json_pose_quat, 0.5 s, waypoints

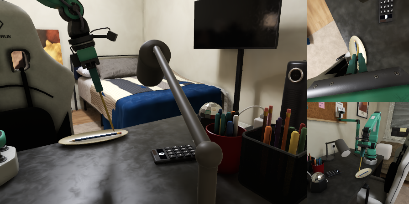R 318 23 184, 26 2 -97, -20 -98 -7, 6. Camera 133 -602 300, 50 83 -25, 85 -52 -2
{"arm": {"position": [0.318, 0.023, 0.184], "rotation": [0.023, -0.986, 0.106, -0.129], "gripper": 0.006}}

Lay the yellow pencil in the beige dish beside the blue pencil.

{"arm": {"position": [0.225, 0.057, 0.093], "rotation": [-0.012, -0.994, 0.104, 0.033], "gripper": 0.007}}
